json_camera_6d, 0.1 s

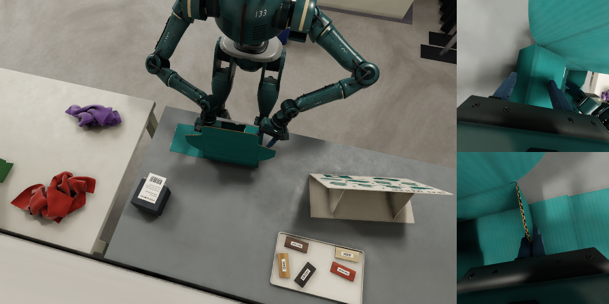R -96 -38 1417, -8 78 62, -98 -17 10, 3. L 137 -34 1339, -49 65 59, -87 -35 -35, 64. Base. Camera 1289, -1 -42 -91
{"right": {"position": [-0.096, -0.038, 1.417], "rotation": [-0.180, 0.599, -0.781, -0.981, -0.170, 0.096], "gripper": 0.003}, "left": {"position": [0.137, -0.034, 1.339], "rotation": [0.019, 0.680, -0.733, -0.871, -0.348, -0.346], "gripper": 0.064}, "base": [0.000, 0.000, 0.000]}

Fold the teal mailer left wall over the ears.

{"right": {"position": [-0.096, -0.034, 1.425], "rotation": [-0.183, 0.591, -0.786, -0.980, -0.172, 0.099], "gripper": 0.000}, "left": {"position": [0.134, -0.025, 1.356], "rotation": [-0.023, 0.644, -0.765, -0.922, -0.310, -0.234], "gripper": 0.053}, "base": [0.000, 0.000, 0.000]}
